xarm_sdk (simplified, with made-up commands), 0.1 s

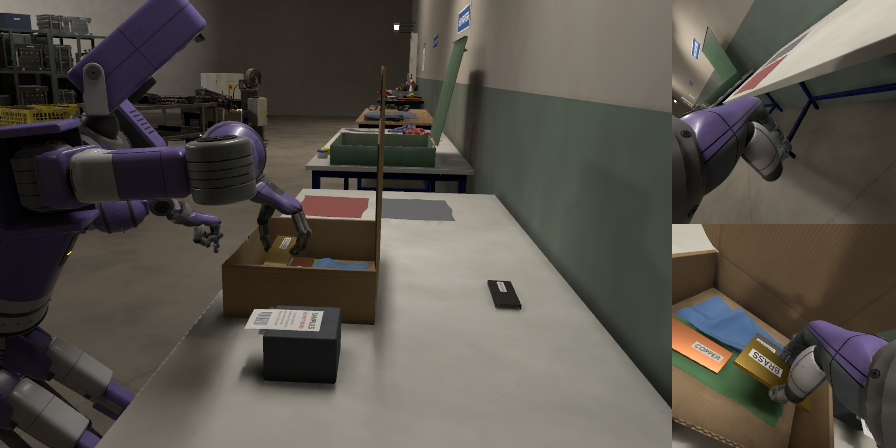R 463 -37 913, 0 0 -100, 98 -21 0, 45, tips 15 15 124, 21 75 126, 4 75 126, -13 71 122. L 275 476 752, 21 14 -97, -80 -55 -25, 0, tips 21 -44 80, 18 -48 125, 6 -44 75, -10 -40 66. Base. Camera 441 -1163 1251, 11 96 -25, 99 -11 1
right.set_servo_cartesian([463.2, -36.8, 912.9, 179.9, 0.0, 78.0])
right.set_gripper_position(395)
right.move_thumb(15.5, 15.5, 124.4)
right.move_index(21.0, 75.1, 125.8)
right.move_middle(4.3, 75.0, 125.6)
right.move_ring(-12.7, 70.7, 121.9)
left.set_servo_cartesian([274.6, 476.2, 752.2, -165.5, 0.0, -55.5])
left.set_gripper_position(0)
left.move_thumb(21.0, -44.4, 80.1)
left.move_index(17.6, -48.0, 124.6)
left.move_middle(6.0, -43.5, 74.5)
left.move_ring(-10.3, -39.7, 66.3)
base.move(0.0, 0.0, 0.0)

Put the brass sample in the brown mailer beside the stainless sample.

right.set_servo_cartesian([463.6, -33.3, 882.4, 179.8, -0.2, 78.0])
right.set_gripper_position(267)
right.move_thumb(16.4, 37.2, 120.3)
right.move_index(21.0, 62.8, 123.3)
right.move_middle(4.5, 68.1, 124.1)
right.move_ring(-12.4, 68.1, 120.9)
left.set_servo_cartesian([274.3, 476.3, 752.0, -165.4, 0.0, -55.5])
left.move_thumb(20.9, -44.5, 80.0)
left.move_index(17.6, -48.1, 124.9)
left.move_middle(6.6, -43.5, 74.8)
left.move_ring(-10.3, -39.9, 66.5)
